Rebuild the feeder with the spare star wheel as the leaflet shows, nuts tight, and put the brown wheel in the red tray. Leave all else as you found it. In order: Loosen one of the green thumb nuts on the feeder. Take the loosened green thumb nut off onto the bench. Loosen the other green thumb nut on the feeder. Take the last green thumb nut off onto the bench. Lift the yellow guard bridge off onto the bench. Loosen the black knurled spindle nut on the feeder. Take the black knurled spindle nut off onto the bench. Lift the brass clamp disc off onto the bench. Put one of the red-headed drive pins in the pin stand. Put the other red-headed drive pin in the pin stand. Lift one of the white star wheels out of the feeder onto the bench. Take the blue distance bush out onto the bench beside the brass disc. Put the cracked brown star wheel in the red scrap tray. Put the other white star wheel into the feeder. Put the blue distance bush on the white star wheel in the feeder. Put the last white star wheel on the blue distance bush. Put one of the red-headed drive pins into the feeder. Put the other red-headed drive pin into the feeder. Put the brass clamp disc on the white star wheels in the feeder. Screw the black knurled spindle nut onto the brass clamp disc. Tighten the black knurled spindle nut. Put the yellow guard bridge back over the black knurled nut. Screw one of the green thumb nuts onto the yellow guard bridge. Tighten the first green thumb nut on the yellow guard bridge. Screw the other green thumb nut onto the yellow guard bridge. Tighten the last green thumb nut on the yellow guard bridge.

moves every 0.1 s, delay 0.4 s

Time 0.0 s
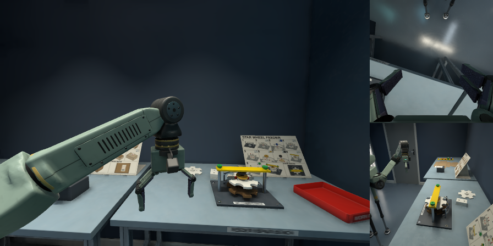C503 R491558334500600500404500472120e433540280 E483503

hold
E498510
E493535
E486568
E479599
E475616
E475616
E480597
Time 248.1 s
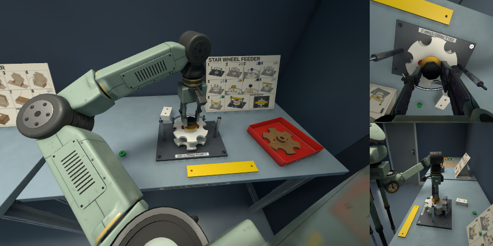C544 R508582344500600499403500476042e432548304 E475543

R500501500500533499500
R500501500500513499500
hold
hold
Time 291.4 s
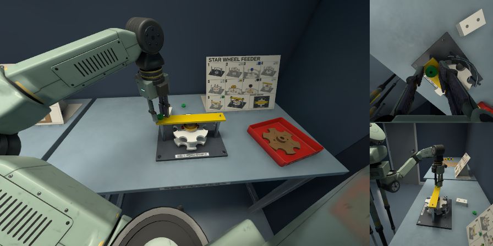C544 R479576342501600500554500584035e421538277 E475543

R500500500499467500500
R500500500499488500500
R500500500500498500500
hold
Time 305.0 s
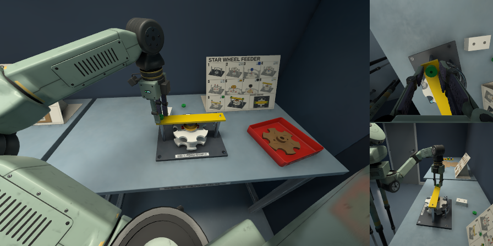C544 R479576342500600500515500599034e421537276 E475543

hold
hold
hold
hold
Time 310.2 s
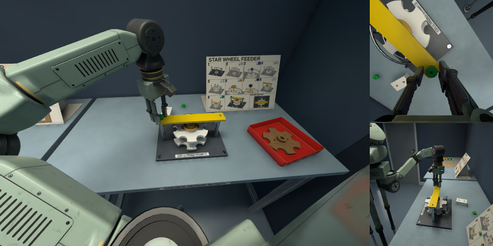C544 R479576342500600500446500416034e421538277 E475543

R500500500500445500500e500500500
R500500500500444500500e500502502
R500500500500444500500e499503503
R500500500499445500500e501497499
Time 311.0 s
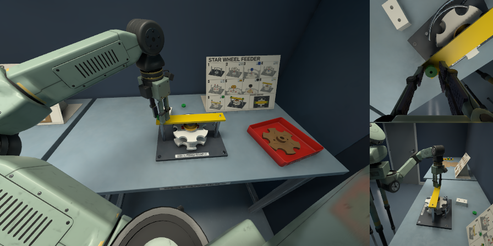C544 R479576342500600500587500450034e420538277 E475543

R500500500500444500500e500501501
R500500500500445500500e499503502
R500500500499445500500e501498499
R500500500499444500500e501497499
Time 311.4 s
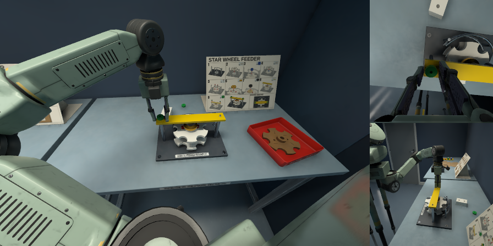C544 R479576342501600500596499529034e421538276 E475543

R500500500500445500500e500500501
R500500500500445500500e501497498
R500500500499448500500
R500500500499466500500
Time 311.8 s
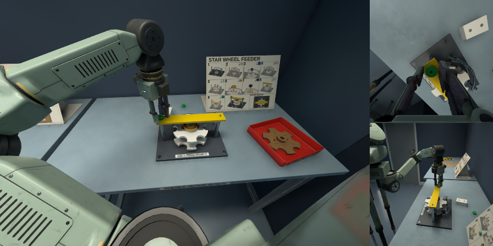C544 R479576342501600500544500590034e421538276 E475543

hold
hold
hold
R500500500500500500465
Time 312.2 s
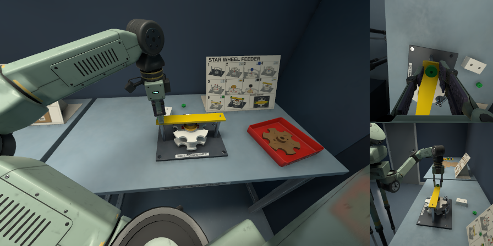C544 R479576342501600500467501594034e422535275 E475543

hold
hold
hold
hold
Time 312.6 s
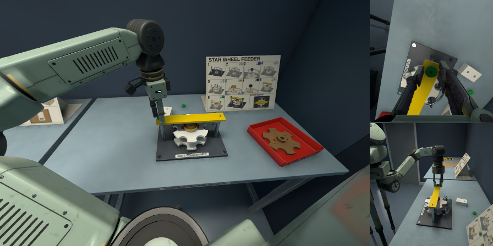C544 R479576342501600499457501590035e423533274 E475543

hold
hold
hold
R500500500501512500500
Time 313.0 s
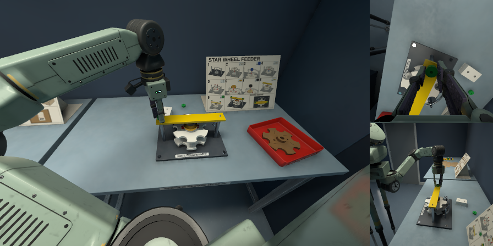C544 R479576342501600499457501590025e423533274 E475543

R500500500501534500500e493519512
R500499500501550500500
R500499500501555500500
R500499500501556500500
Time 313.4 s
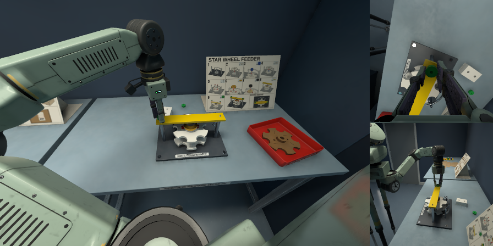C544 R479576342501600499457501590024e423533274 E475543

R500499500501555500500e497516510
R500499500501555499500e499503501
R500499500501556499500e499503501
R500499500501555499500e499502500
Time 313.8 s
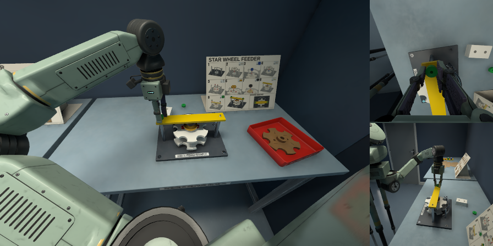C544 R479576342500600499519501598024e420542279 E475543

R500499500501555499500e500498498
R501499500501556499500e499502500
R501499500500556499500e499503501
R501499500500555499500e500499498
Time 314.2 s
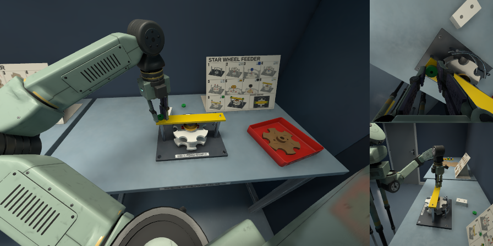C544 R479577342500600499584501554024e419546282 E475543

R501499500500556499500e499502500
R501499500500556499500e499503501
R501499500500556499500e500499499
R501499500500555499500e500497497
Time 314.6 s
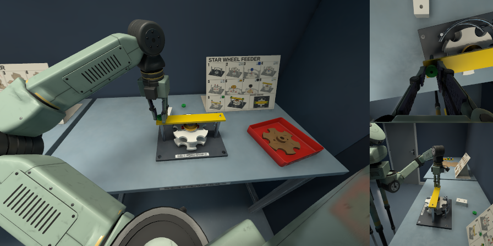C544 R479577342499600500597500477024e419546282 E475543

R501499500500557499500e500501500
R501499500499555499500e500501501
R501499499499556499500e500499500
R501499499499556499500e500501501
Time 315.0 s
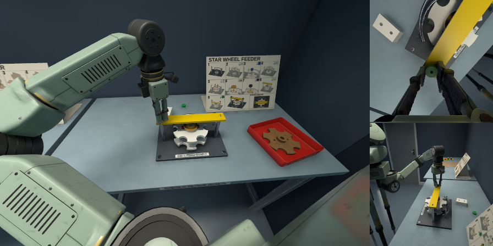C544 R479577342499600500550500413024e419546282 E475543

R501499499499555499500e500501501
R500499499500555500500e500500500
R500500500500495500500e500500500
hold
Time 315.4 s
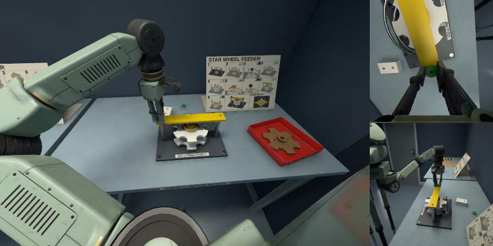C544 R479577342500600500470500405024e419546282 E475543

hold
hold
R500500500500500500500
R500500500500501500500
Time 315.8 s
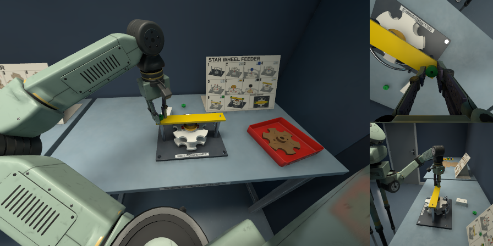C544 R479577342500600500429500430024e419546282 E475543

R500500500500511500500
R500500500500523500500e500499499
R500500500500530500500e500499499
R500500500500532500500e500500500
R500500500500533500500e500499499
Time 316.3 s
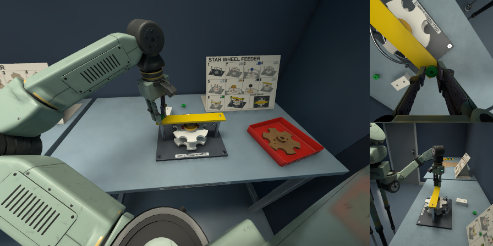C544 R479576342500600500437500422024e419546282 E475543

R500500500500532500500
R500500500500523500500
R500500501500511500500
hold
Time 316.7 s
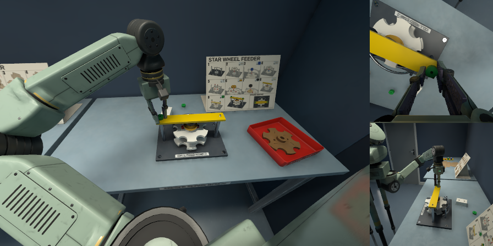C544 R479576342500600500411500455025e419546282 E475543

hold
R500500500501511500500e501491493
R500500500501520500500e501491493
R500500500500517500500
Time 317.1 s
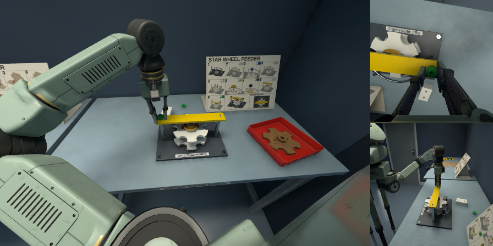C544 R479576342500600500402500480024e419548283 E475543

hold
hold
R500500501501502500512
hold
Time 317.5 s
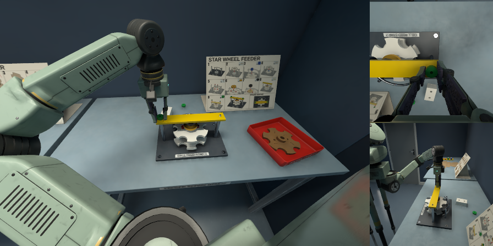C544 R479576342500600500400500496024e419546282 E475543

hold
hold
R500498500
R500491500500499500500
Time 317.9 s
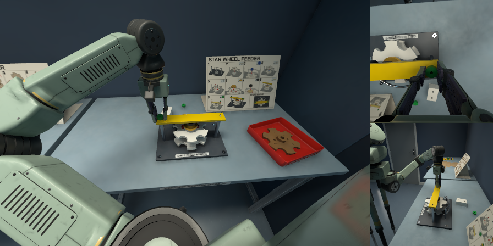C544 R479576342500600500400500499027e419546282 E475543

R500484501500497500500
R502479507500490500500
R505479516500482500500
R510491530500472500500
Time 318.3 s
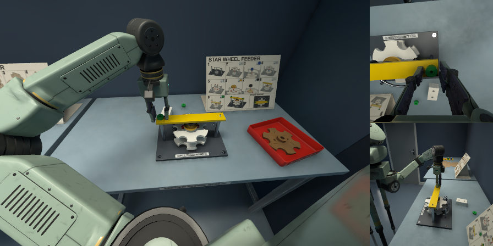C544 R479576342500600500400500500036e419546282 E475543

R514504544500463500500
R515516551500457500500e524495534
R516523554501452500500e525503538
R517527555501451500500e525511540
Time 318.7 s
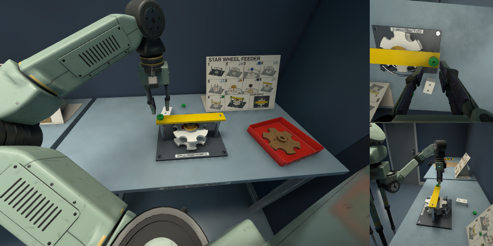C544 R480568347500600500402500480037e422540284 E475543

R517529555501451500500e527515541
R518530555501451500500e530514538
R517531555501450500500
R517530555502450500500
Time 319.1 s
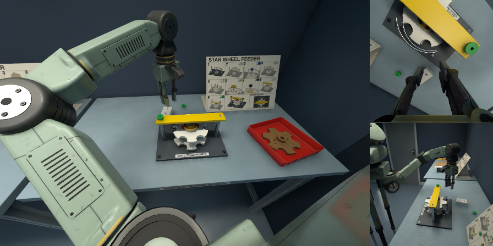C544 R487575368500600499434500425037e433537297 E475543

R516529554502451500500
R515530548501455500500
R513532539501460500500
R508530526502471501500
